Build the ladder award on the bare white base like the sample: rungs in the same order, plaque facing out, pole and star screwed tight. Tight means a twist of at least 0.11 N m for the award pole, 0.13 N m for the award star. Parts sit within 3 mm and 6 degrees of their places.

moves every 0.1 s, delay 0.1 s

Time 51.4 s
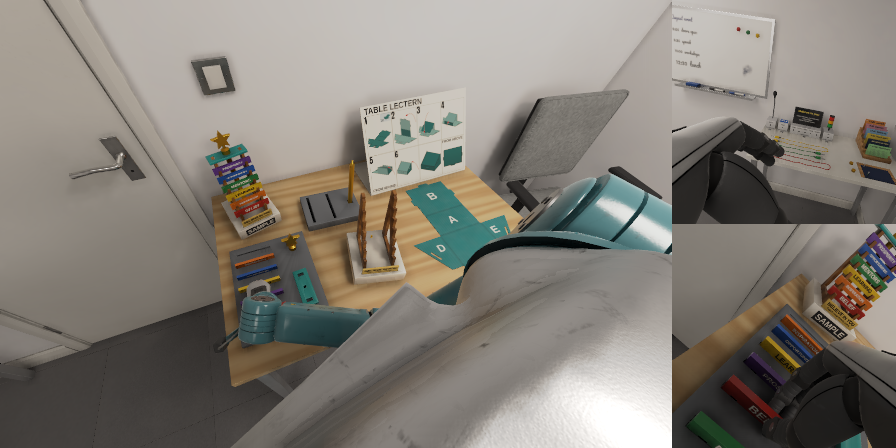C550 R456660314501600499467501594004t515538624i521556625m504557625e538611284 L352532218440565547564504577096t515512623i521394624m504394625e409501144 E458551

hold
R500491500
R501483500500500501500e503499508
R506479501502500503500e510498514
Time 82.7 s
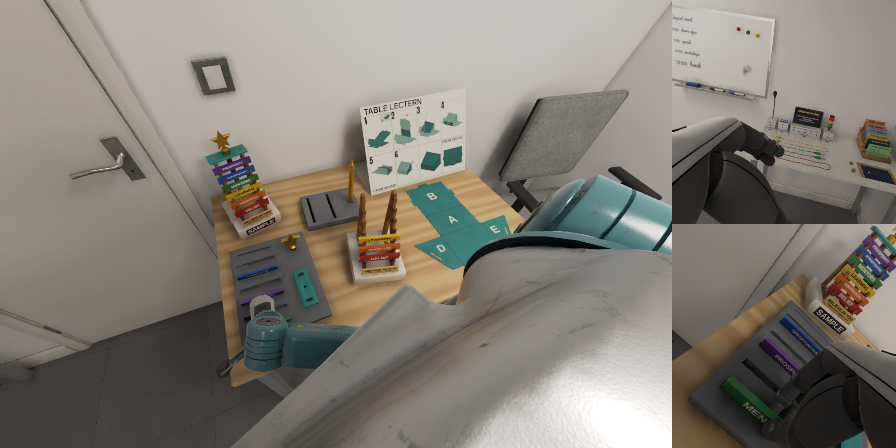C550 R460661305499600500466500594003t515537624i521555626m504556625e542612278 L352532218440565547564504577096t515512623i521394624m504394625e409501144 E458551

hold
R500491500
R501482501
R505478504501500502500e507500506
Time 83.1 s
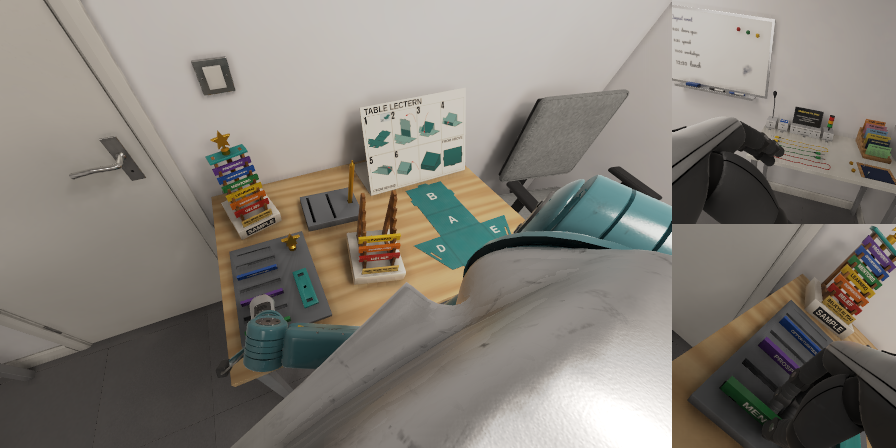C550 R460658305499600500466500594003t515537624i522554626m504556625e542612278 L352532218440565547564504577096t515512623i521394624m504394625e409501144 E458551

R510479509503501506500e517499512
R518481515506503510500e530498512
R525483520508504513500e541496509
R530482524509504515500e547493508
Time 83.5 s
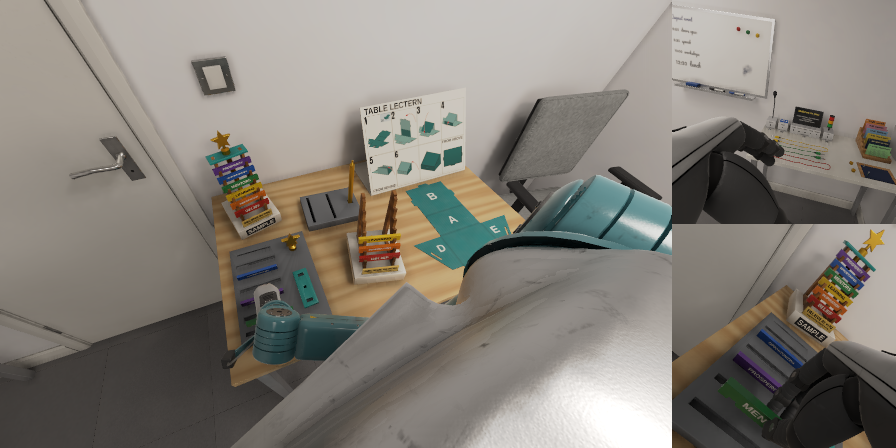C550 R465649310489599507470490595003t515537624i522554625m504556625e554611283 L352532218440565547564504577096t515512623i521394624m504394625e409501144 E458551

R534480527509504514500e549489509
R537480529508505510500e545486510
R539481531506506505500e540483511
R541482531504506500500e534482514
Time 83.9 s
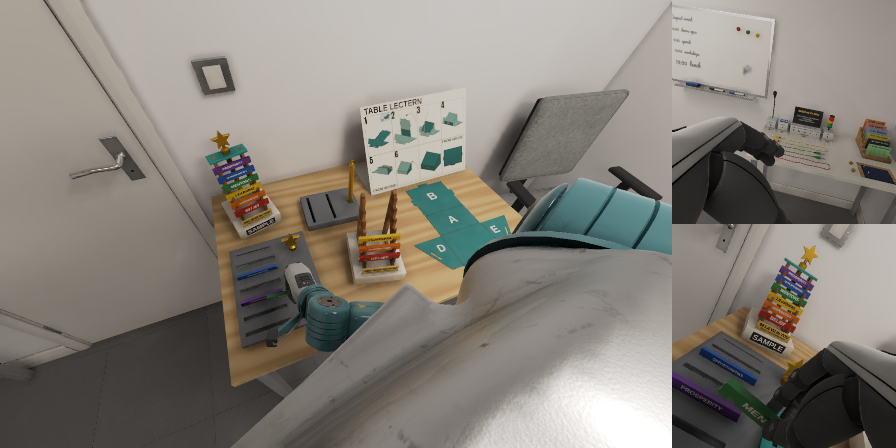C550 R479641322473594520479474594003t515537624i522554625m504556625e573605287 L352532218440564547564504577096t515512623i521394624m504394625e409501144 E458551

R542482530502506497500e531481516
R543482528498506494500e529479519
R544481527495505493500e529474523
R544480526493503492500e530468526
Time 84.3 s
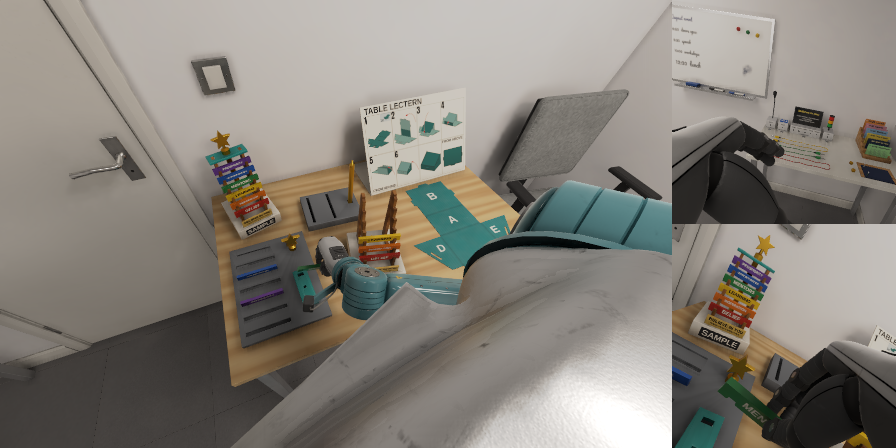C550 R498633334479595521486475596003t515537624i522554625m504556625e587595295 L352532218440565547564504577096t515512623i521394624m504394625e409501144 E458551

R544480525492503492500e530462527
R545480524491503491500
R545481524491503491500
R541484524491502492500
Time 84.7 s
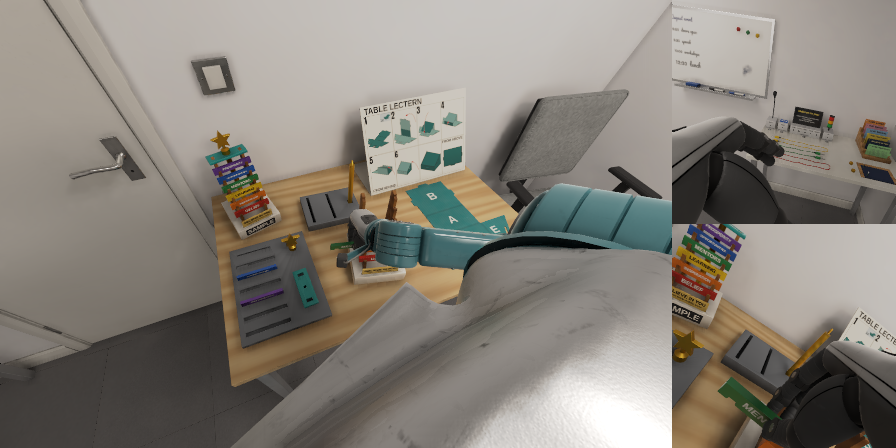C550 R518624344491599510487489599003t515537624i522554625m504556625e600576306 L352532218440564547564504577096t515512623i521394624m504394625e409501144 E458551

R534489523492502493500
R520498519495501496500e507478508
R508506514498501498500e501493505
R502506508e498500503
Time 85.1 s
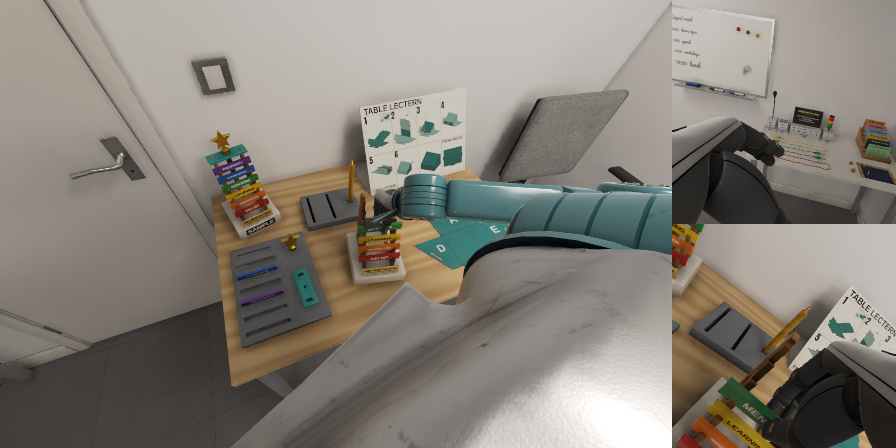C550 R530621353499600500489500599003t515537624i522554625m504556625e604565310 L352532218440565547564504577096t515512623i521394624m504394625e409501144 E458551

R500503504e499500502
R500501502
hold
hold
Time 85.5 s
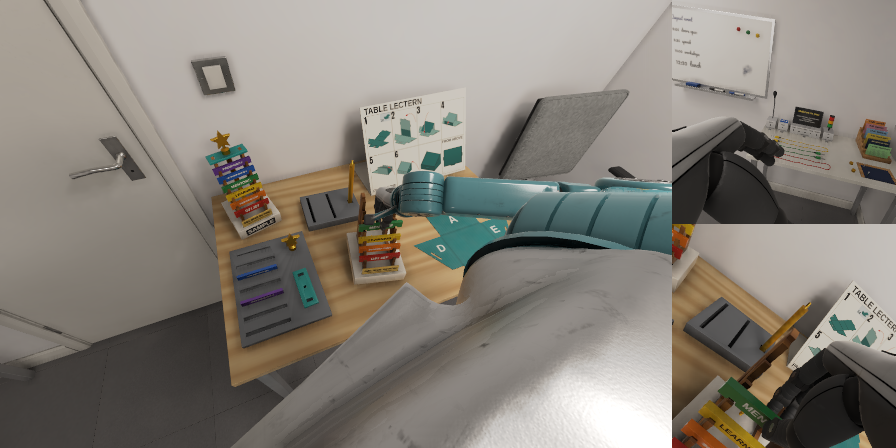C550 R530623354500600500489500599003t515537624i522554625m504556625e604565310 L352532218440565547564504577096t515512623i521394624m504394625e409501144 E458551

hold
R501503501500500502500
R501505503500501503500
R501504503500501503500
R500504503
